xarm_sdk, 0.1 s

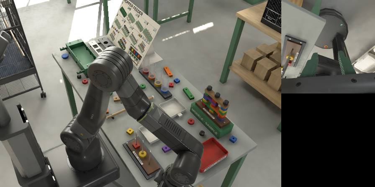R 212 -345 177, -19 29 -94, -83 -56 0, 43. Base. Camera -88 -707 1143, 37 60 -71, 86 -51 1
arm.set_servo_cartesian([211.6, -344.5, 177.1, -179.9, 20.2, -55.7])
arm.set_gripper_position(333)
base.move(0.0, 0.0, 0.0)

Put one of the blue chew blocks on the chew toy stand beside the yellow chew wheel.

arm.set_servo_cartesian([216.7, -343.4, 176.3, -179.9, 20.2, -55.9])
base.move(-0.1, 0.0, 0.0)
